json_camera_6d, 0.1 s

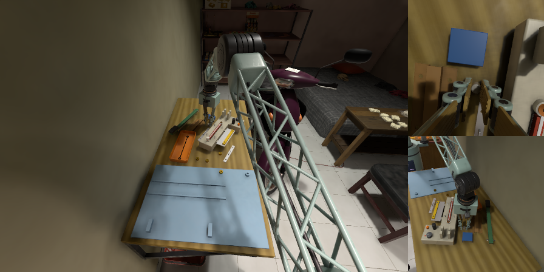R 35 -96 1191, 0 74 68, 87 33 -36, 17. Camera 760, 0 -74 -68
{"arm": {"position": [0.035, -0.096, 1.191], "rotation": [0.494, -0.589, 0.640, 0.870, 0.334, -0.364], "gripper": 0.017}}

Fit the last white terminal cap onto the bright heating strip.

{"arm": {"position": [0.035, -0.099, 1.188], "rotation": [0.494, -0.588, 0.640, 0.870, 0.334, -0.363], "gripper": 0.000}}
